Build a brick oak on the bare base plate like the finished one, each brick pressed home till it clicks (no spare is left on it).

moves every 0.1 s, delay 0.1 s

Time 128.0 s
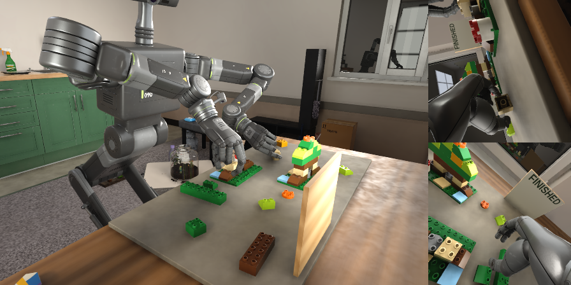C518 R508573423500600500578500437040t515519624i524575625m506575625r490540566l479539559e430498391 L556584483586550498502500600027t515482624i515424626m506457573r490460562l479461557e552525569

Lr500500502
Lr500500502l500500501
Lr500500502
Lr500500502
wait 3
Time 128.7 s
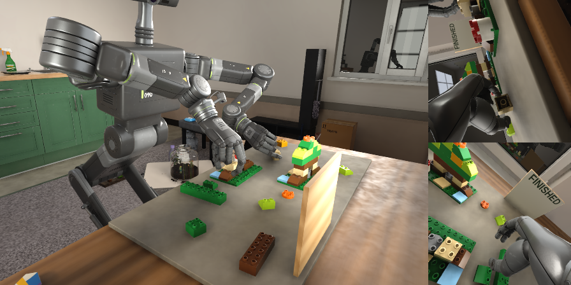C518 R508573423500600500578500437040t515519624i524575625m506575625r490540566l479539559e430498391 L556584483586550498502500600027t515482624i515423626m506456574r490460566l479461559e552525569

hold
L500499501
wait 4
L499497500t500499500i500502500
L499490500
L499483500500500501500
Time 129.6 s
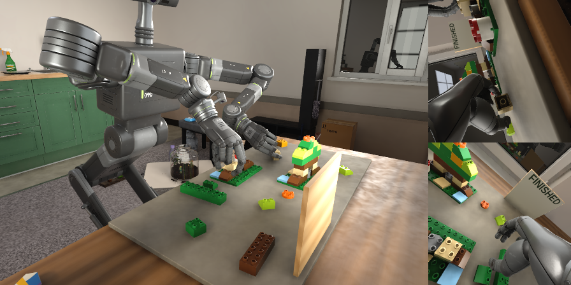C518 R508573423500600500578500437040t515519624i524575625m506575625r490540566l479539559e430498391 L556584483586550498502500600027t515482624i515424626m506456574r490460566l479461559e552525569

L500481501500500509500
L501484501500500518500
L503488501500500527500e497471522
L503492500501500532500
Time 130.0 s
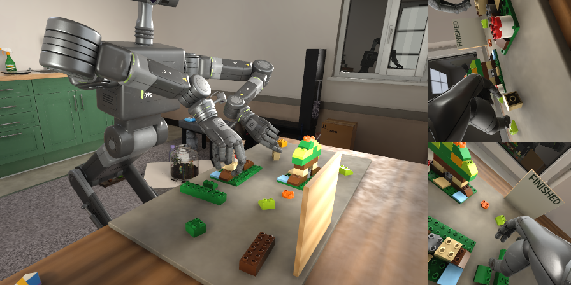C518 R508573423500600500578500437040t515519624i524575625m506575625r490540566l479539559e430498391 L556578483577564498502500600026t515481624i515425626m506456574r490460566l479461559e552517575

L503494500501500534500
L502495500500500535500
L502494500500500534500
L503494500500499532500
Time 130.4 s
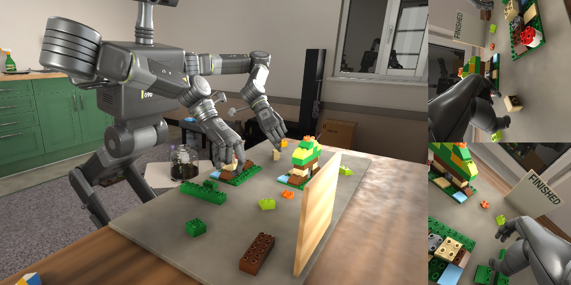C518 R508573423500600500578500437040t515519624i524575625m506575625r490540566l479539559e430498391 L556577483540592499502500600026t515481624i515425626m506456574r490460566l479461559e550508582

L503495500500499531500e499501503
L503496500500500531500e501517499
L502498501501500532500e502522497
L502499501501500532500
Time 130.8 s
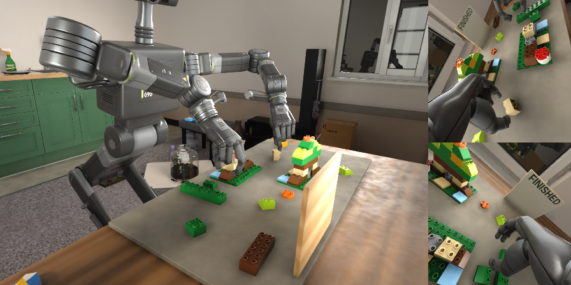C518 R508573423500600500578500437040t515519624i524575625m506575625r490540566l479539559e430498391 L556576483499600500502500600026t515481624i515425626m506456574r490460566l479461559e550511582

L502497500500500529500
L500498499499501523500
L499498499499500516500
L499499500500500509500
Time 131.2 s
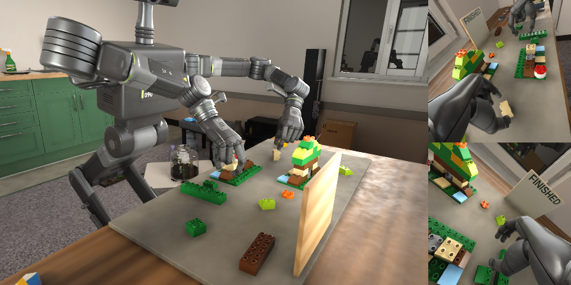C518 R508573423500600500578500437040t515519624i524575625m506575625r490540566l479539559e430498391 L556575483463593501502500600026t515481624i515425626m506456574r490460566l479461559e551517578

L499499501501500505500
hold
L499499500500500501500
hold
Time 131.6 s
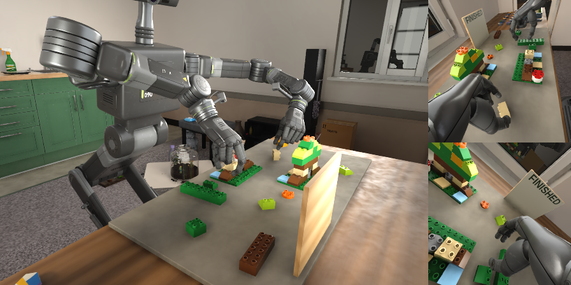C518 R508573423500600500578500437040t515519624i524575625m506575625r490540566l479539559e430498391 L556575483457590501502500600026t515481624i515425626m506456574r490460566l479461559e551518577

hold
L499499500
hold
L499500500
L499504500
L499508500
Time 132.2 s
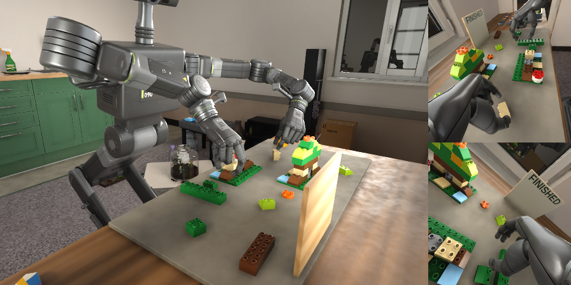C518 R508573423500600500578500437040t515519624i524575625m506575625r490540566l479539559e430498391 L556576483456590501502500600026t515481624i515425626m506456574r490460566l479461559e551519577

L499513500500500501500
L499516500
L499514500
L499508500e500501498
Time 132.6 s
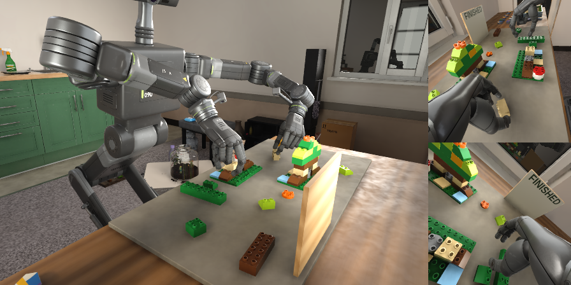C518 R508573423500600500578500437040t515519624i524575625m506575625r490540566l479539559e430498391 L556581483455589501502500600026t515481624i515425626m506456574r490460566l479461559e551522576

L499503500
hold
hold
Lt500497500i500504500
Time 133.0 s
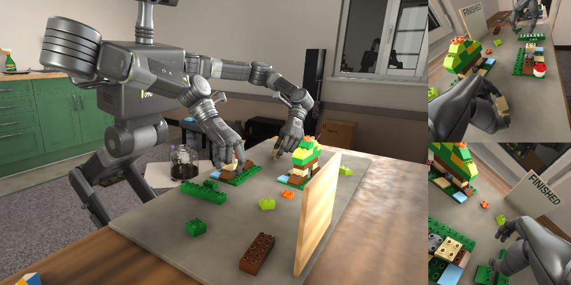C518 R508573423500600500578500437040t515519624i524575625m506575625r490540566l479539559e430498391 L556583483456590501502500600026t515481624i515425626m506456574r490460566l479461559e551521575

Lt500495500i500506500
Li500506500
Lt500496500i500506500
Lt500496500i500506500
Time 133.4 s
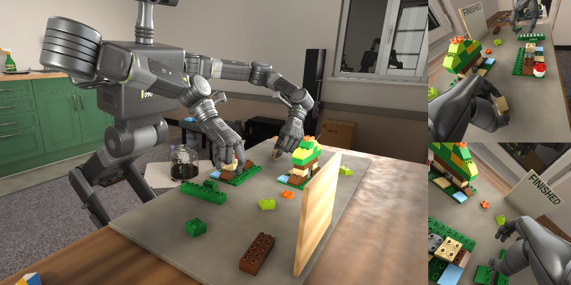C518 R508573423500600500578500437040t515519624i524575625m506575625r490540566l479539559e430498391 L556583483456590501502500600018t515477624i515431626m506456574r490460566l479461559e551521575

Lt500496500i500507500
Lt501496499i501505498
Lt501490497i502511496m500500498r500500498l500500498
L499500501t502483495i503516494m500500497r500500497l501500497
Lt501482495i502516495
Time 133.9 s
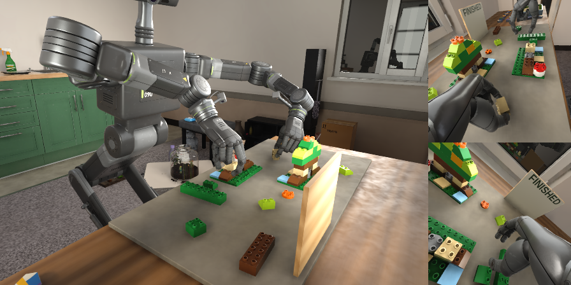C518 R508573423500600500578500437040t515519624i524575625m506575625r490540566l479539559e430498391 L556583483456590501502500600016t515476624i516434625m506456573r490460565l478461558e551521575

L499499500m500500497r500500497l501499497
Lm500500497r500500497
Lm500500497l500500498
Lm500500497r500500497l500500498
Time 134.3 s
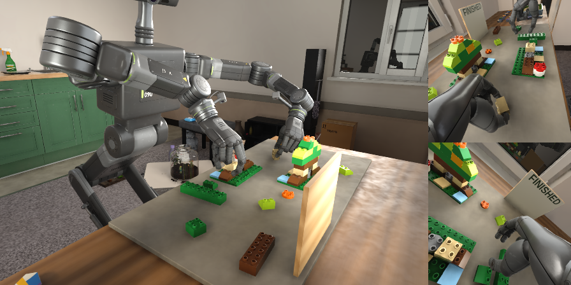C518 R508573423500600500578500437040t515519624i524575625m506575625r490540566l479539559e430498391 L556583483456590501502500600015t515475624i515434625m506456569r490460561l479460555e551521575

hold
Lm500500497r500499497l500499498
L499498500
L499497500m500500497r500499498l500499498
L499495500500500499500
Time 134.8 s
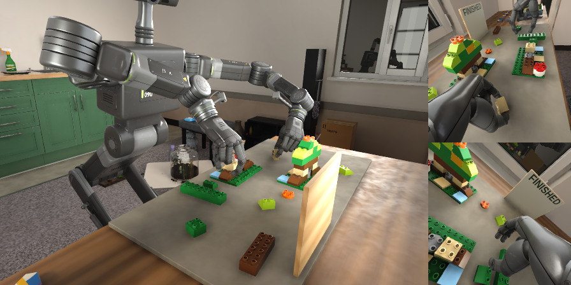C518 R508573423500600500578500437040t515519624i524575625m506575625r490540566l479539559e430498391 L556583483456590501502500600015t515475624i515434625m507456565r490459558l479459552e551521575

L499493500
L498492500500500495500m500499499r499499499l500499499
L497491501500500488500
L495490500500500483500
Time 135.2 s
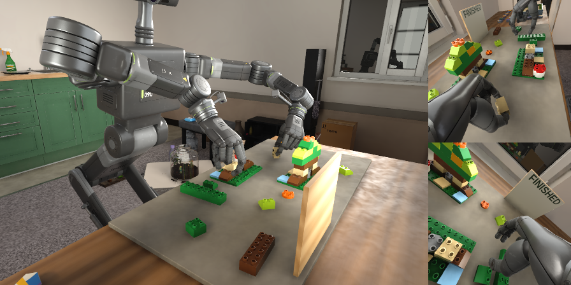C518 R508573423500600500578500437040t515519624i524575625m506575625r490540566l479539559e430498391 L556581483460592501502500600015t515475624i515434625m507456563r490458556l478458551e551519577

L495490500500500481500
L495491500500500481500
L496492500500500480500e498483508
L495494500500500480500e499484504
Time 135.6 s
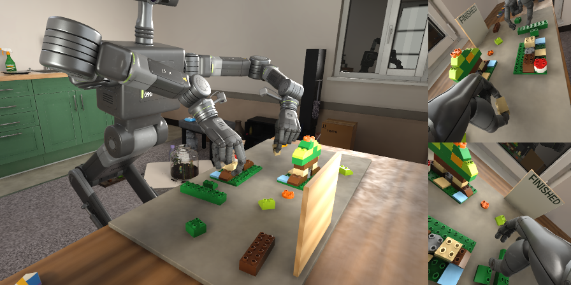C518 R508573423500600500578500437040t515519624i524575625m506575625r490540566l479539559e430498391 L556578483485599501502500600016t515475624i515434625m507455563r490458556l478458551e550513581

L495495500500500480500e499487503
L495497500500500481500e499492503
L495497500499500481500e499495501
L495500501499500481500
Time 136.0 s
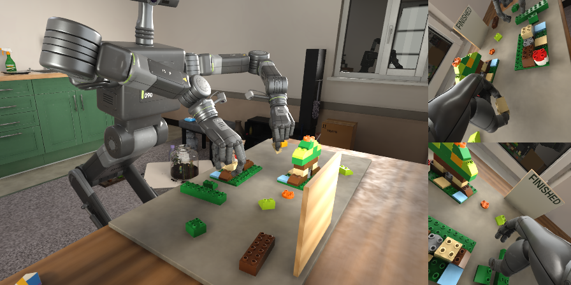C518 R508573423500600500578500437040t515519624i524575625m506575625r490540566l479539559e430498391 L555577483512599500502500600016t515475624i515434625m507455563r490458556l478458551e550509582

L496502501500500480500
L496503500500500480500
L496503499500500480500
L496505500500500480500
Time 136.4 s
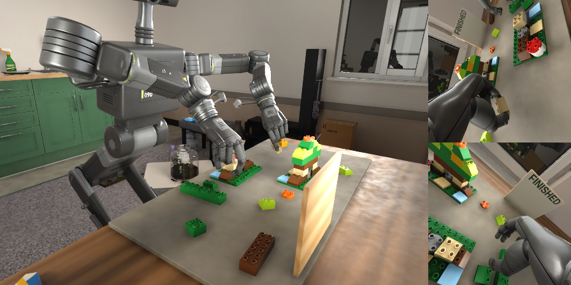C518 R508573423500600500578500437040t515519624i524575625m506575625r490540566l479539559e430498391 L555578483538593500502500600016t515475624i515434625m507455563r490458556l478458551e550511581

L497507500500500480500
L496508500499501480500
L496509500499501481500
L497510500500500481500e503516484
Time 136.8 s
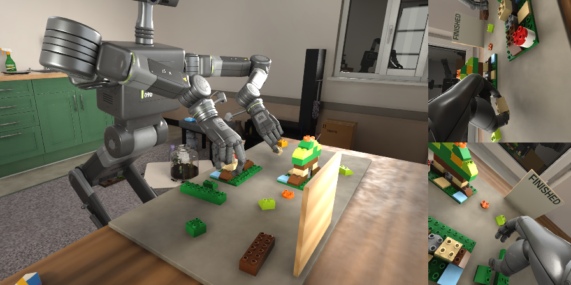C518 R508573423500600500578500437040t515519624i524575625m506575625r490540566l479539559e430498391 L554580483561579499502500600016t515475624i515434625m507455563r490458556l478458551e551518578

L497510500500500480500
L497509499500500484500
L497507500500500491500
L499504500t501491498i501508498r500499500
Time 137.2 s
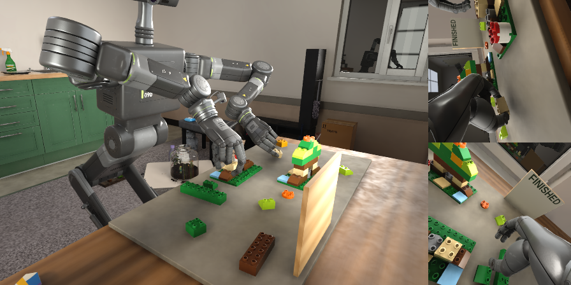C518 R508573423500600500578500437040t515519624i524575625m506575625r490540566l479539559e430498391 L554584483578563499502500600016t515475624i515434625m507455563r490458556l478458551e552524572

Lt499500500i500501500r500500499
Lt500501500i500499500r500501500
Lt500502500i500499500r500501500
Lt500502500i500498500
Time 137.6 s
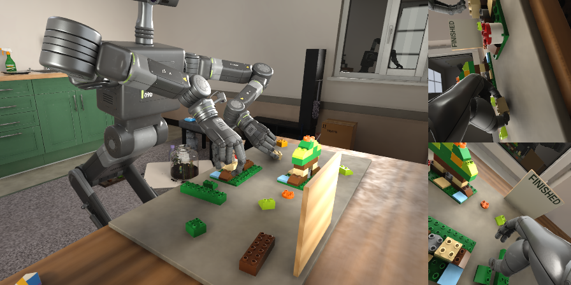C518 R508573423500600500578500437040t515519624i524575625m506575625r490540566l479539559e430498391 L554585483578562499502500600018t514477624i515433625m507455563r490459556l478458551e552524572

Lt500502500i500498500r500499500
Lt500505500i500493500m500501504r500501502l500501503
Li500493500m500502507r500501506
Lm500502508r500501505l501502506
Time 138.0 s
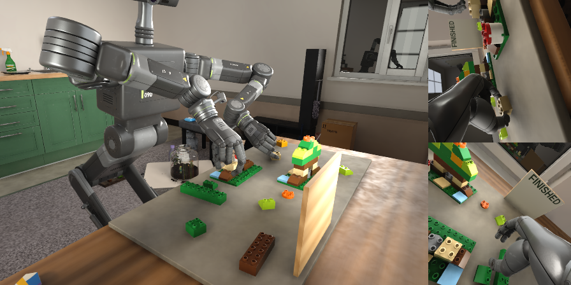C518 R508573423500600500578500437040t515519624i524575625m506575625r490540566l479539559e430498391 L554585483578562499502500600024t514481624i515428625m507456565r490459557l478459552e552524572

Lm500500506l501501503
Lm500499504r500499504l501502503
Lm500499503l501501503
hold
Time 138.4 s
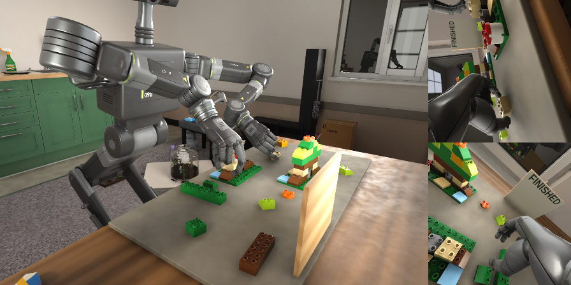C518 R508573423500600500578500437040t515519624i524575625m506575625r490540566l479539559e430498391 L554585483578562499502500600028t514483624i515424625m507456573r490459563l479461557e552524572

Lr500500502l500500502
hold
R500499499 Lr500501501
R501499493
R503500484500499500500 L499497501
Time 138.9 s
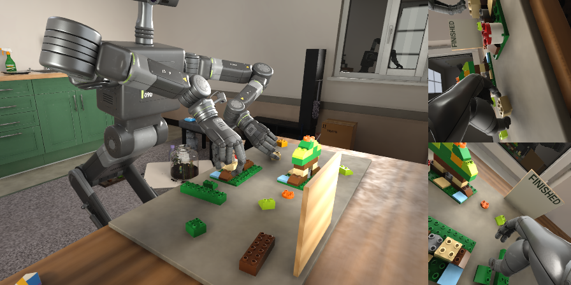C518 R508573422500600500578500437040t515519624i524575625m506575625r490540566l479539559e430498391 L554585483578562499502500600028t514483624i515424625m507456574r490460566l479461559e552524572

R505501470500498500500 L499490501t501495500i501505500m500500499
R508501459500498500500 L500483500500500501500t500498500i500501500m499500500
R509502449500498499500e483503495 L500481500500500506500t501496500i501504500
R510502445500497499500e485501496 L501484501500500512500t500501500i500498500m500500501
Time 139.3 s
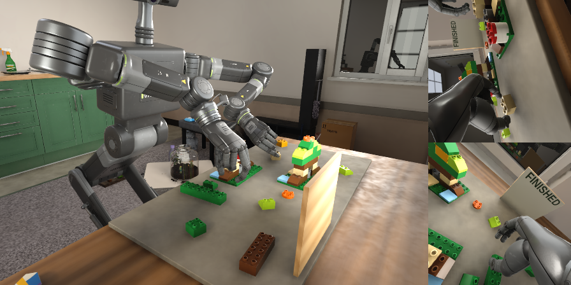C518 R511573409499600500579500439040t515519624i524575625m506575625r490540566l479539559e424499389 L554581483578563499502500600024t515480624i515427625m506456574r490460566l479461559e552521574

R509500444500496499500 L502486501500500516500
R508497444500496500500 L502488501500500518500
R508495444500497500500 L502488501500500519500
R509494444500497500500 L502489501500500519500
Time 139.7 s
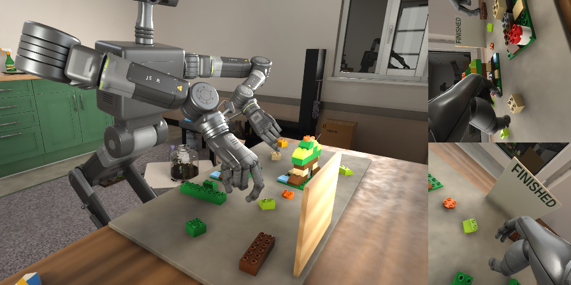C518 R515574386500600501582501443040t515519624i524575625m506575625r490540566l479539559e420500388 L554577483562579499502500600025t515481624i515425625m506456575r490460566l479461559e551514580

R509496445500497499500 L503489501500500519500e497482509
R509498448499497499500 L502490500500500520500
R506503456 L503490501500500520500
R505506468499498500500e513510502 L503491501500500520500
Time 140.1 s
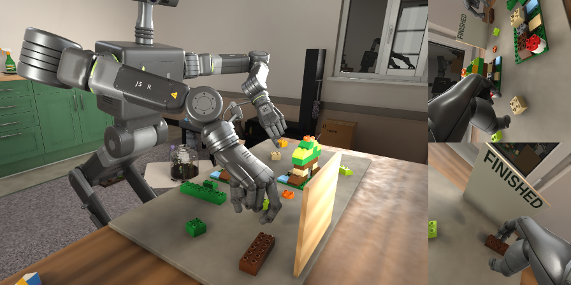C518 R519573364500600501584500446040t515519624i524575625m506575625r490540566l479539559e423504388 L555573483538592499502500600026t515481624i515425625m506456575r490460566l479461559e549508583

R502508482e510507502 L503494501500500519500
R501506492 L502497501500500519500
R500504498 L501500501500500517500
L501503500500499514500
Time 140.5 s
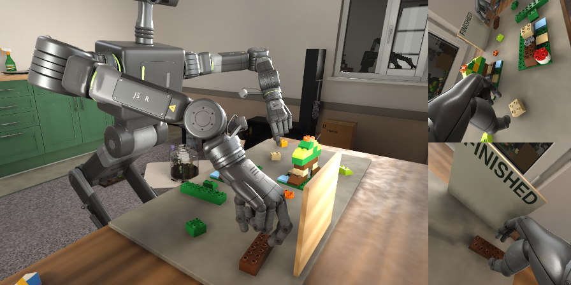C518 R520576357500600500585500448040t515519624i524575625m506575625r490540566l479539559e425506389 L555572483513599499502500600026t515481624i515425625m506456575r490460566l479461559e549506584

R499500501 L500504500500500510500
L500503500500500506500
L499501501
L499500501501500501500
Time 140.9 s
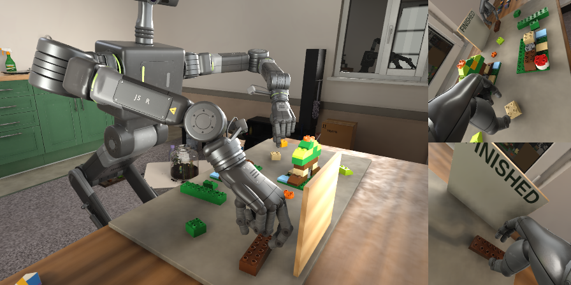C518 R520577357500600500585500448040t515519624i524575625m506575625r490540566l479539559e425507389 L555573483501600500502500600026t515481624i515425625m506456575r490460566l479461559e549508583

L499499501
hold
hold
hold
hold
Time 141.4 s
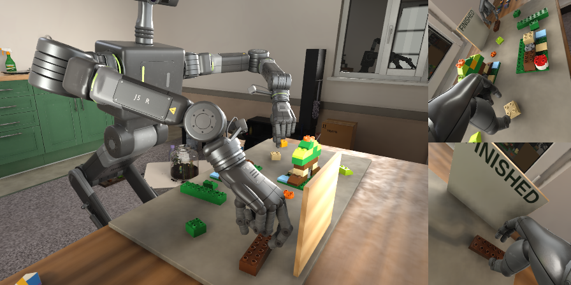C518 R520577357500600500585500448040t515519624i524575625m506575625r490540566l479539559e425507389 L555573483500600500502500600026t515481624i515425625m506456575r490460566l479461559e549508583

hold
R500499502
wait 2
R499498500
hold
Lt500501500i500499500
Lt500507501i501491501m499499511
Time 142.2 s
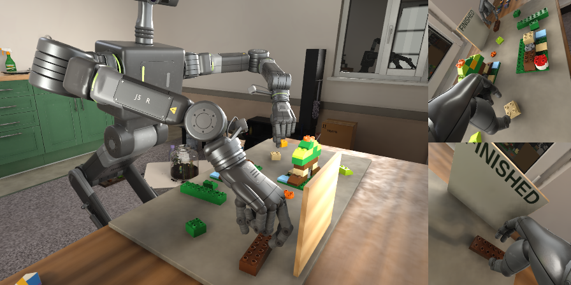C518 R520577357500600500585500448040t515519624i524575625m506575625r490540566l479539559e425506389 L555573483500600500502500600026t515481624i515425625m506456575r490460566l479461559e549508583

Lt500518501i504482501m498486534
Lt501523500i507474499m499456547
Lt501522499i506481499m501443538
R499499501 Lt500516498i504490499m502457516
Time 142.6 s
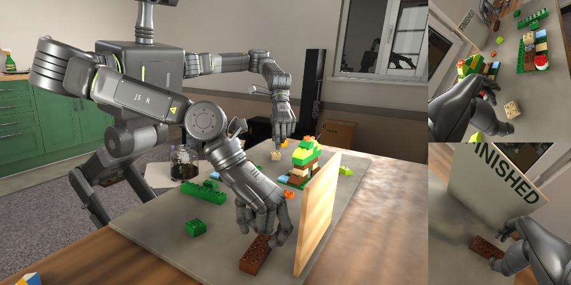C518 R520577357500600500585500448040t515519624i524575625m506575625r490540566l479539559e425506389 L555573483500600500502500600080t515504625i522399625m505419623r490460566l479461559e549508583

Li502495499m502475502
hold
hold
L499502501t500494502i500507501m500508500
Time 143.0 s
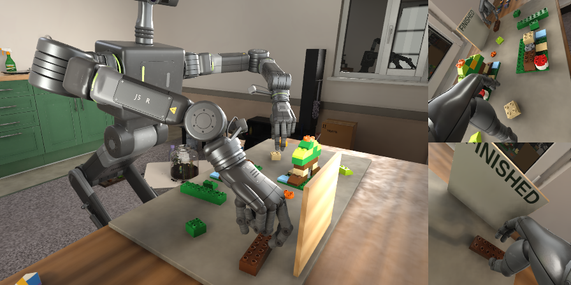C518 R520577357500600500585500448040t515519624i524575625m506575625r490540566l479539559e425506389 L555573483500600500502500600096t515512623i523394624m507395625r490460566l479461559e549508583

L499505501499501500500t500489502i500512501m500511500
L500506501t500484501i500512500m500511499
L500504500i500511500m500511500
L499502500t500491499i500511500m500512500
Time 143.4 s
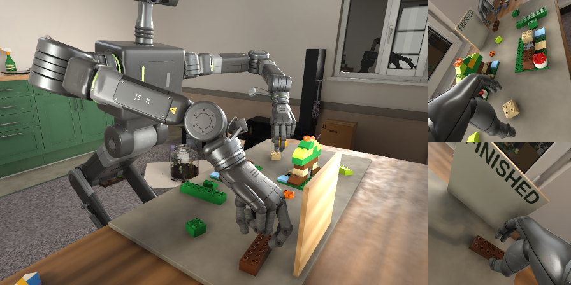C518 R520577357500600500585500448040t515519624i524575625m506575625r490540566l479539559e425506389 L555576483500600500503500600074t515497625i523409625m507408625r490460566l479461559e549509583

Lt500490500i500512500m500512500
Lt500487500i500511500m500512500
Lt500496500i500501500m500501500
Lt501486499i500505500m500506499r500500498l500499499
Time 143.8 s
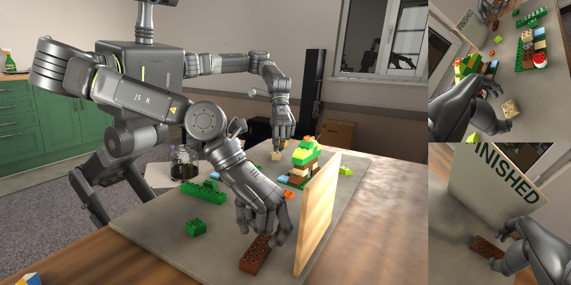C518 R520577357500600500585500448040t515519624i524575625m506575625r490540566l479539559e425506389 L555576483500600500503500600049t515485624i523421626m507421625r490460566l479461559e550509583

Lt500499500m500504500r500500501l500500501
Lt500497500r500500501
Lt500493499i500505499m500504499r500499500l501500500
L499503500t501481496i500509498m499508498r500500497l501500497
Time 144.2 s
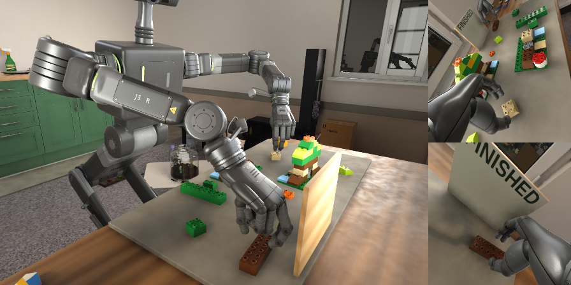C518 R520577357500600500585500448040t515519624i524575625m506575625r490540566l479539559e425506389 L555576483500600500503500600040t515480624i523426625m507426625r490460566l479461560e550509583

L499507501t500501500i501500500m500499500r500501500l501500500
L499507501i500497501m500497501r500500501l500500501
L500504501i500495501
L500507500
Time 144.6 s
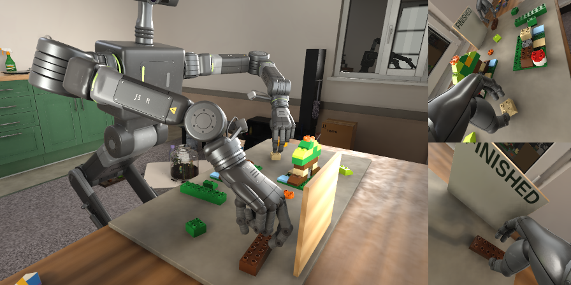C518 R520577357500600500585500448040t515519624i524575625m506575625r490540566l479539559e425506389 L555579483500600500503500600039t515480624i524426625m506425625r490460566l479461560e550510582

L499513500
L499513500
L499509501
hold
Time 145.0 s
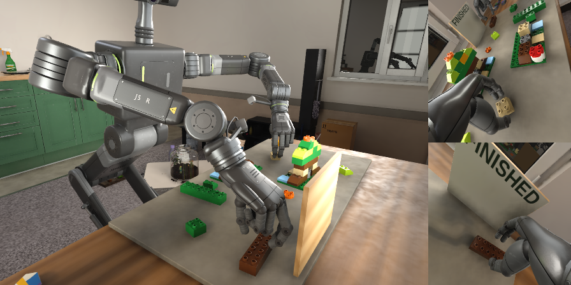C518 R520577357500600500585500448040t515519624i524575625m506575625r490540566l479539559e425506389 L555583483500600500503500600041t515481624i524425625m506425625r490460566l479461560e550512582

L499501501
hold
Lt500495500i500505500m500504500
hold
Lt500495500m500504500
